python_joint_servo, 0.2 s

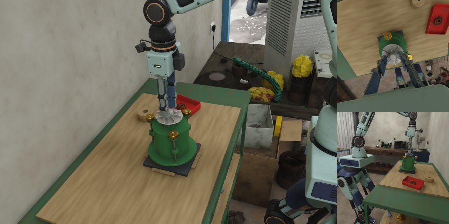R joints -36 20 -31 96 11 67 2, 499 92 211, 0 0 -100, 0 -100 0, 44. Torso joints 375. Base. Camera 203 735 683, 35 -75 -57, -92 -37 -7
arm.servo_j([-0.620, 0.350, -0.536, 1.678, 0.191, 1.163, 0.036])
arm.gripper.move(0.044)
torso.move(0.375)
base.move(0.000, 0.000, 0.000)

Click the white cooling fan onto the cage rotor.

arm.servo_j([-0.621, 0.324, -0.538, 1.624, 0.173, 1.237, 0.051])
